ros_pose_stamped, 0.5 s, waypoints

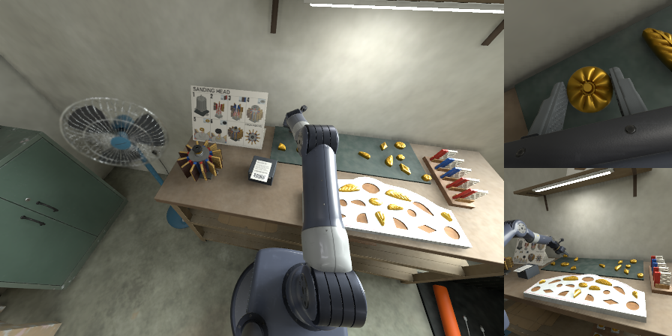R 849 77 65, 65 -12 -75, -19 -98 -1, 49. Base. Camera 17 169 707, 60 12 -79, 19 -98 0
pose: {position: {x: 0.8490, y: 0.0771, z: 0.0653}, orientation: {x: 0.931, y: -0.090, z: 0.353, w: 0.029}}
gripper: {position: 0.0490}
base: {forward: 0.0000, left: 0.0000, turn_left: 0.000}

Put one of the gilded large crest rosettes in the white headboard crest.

pose: {position: {x: 0.6971, y: 0.0417, z: 0.0884}, orientation: {x: 0.903, y: -0.331, z: 0.263, w: 0.073}}
gripper: {position: 0.0463}
